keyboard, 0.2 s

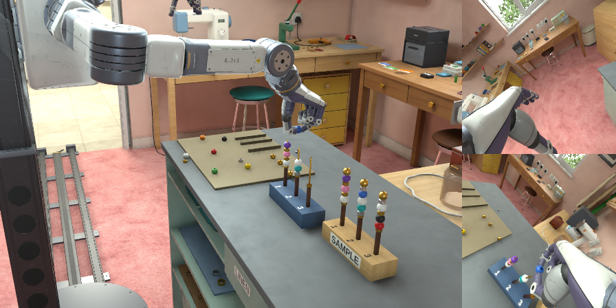R 158 396 1111, 1 100 0, 79 -1 61, 4, tips 18 33 106, 19 60 108, 6 44 65, -10 42 58, -22 42 52. L -164 206 1893, 0 100 0, -79 0 -61, 96, tips 15 12 123, 21 -106 124, 4 -106 125, -13 -107 122, -28 -104 102. Base. Camera 591, 0 37 93, 100 0 0

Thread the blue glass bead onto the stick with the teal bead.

R> d2 f12 s3 x4
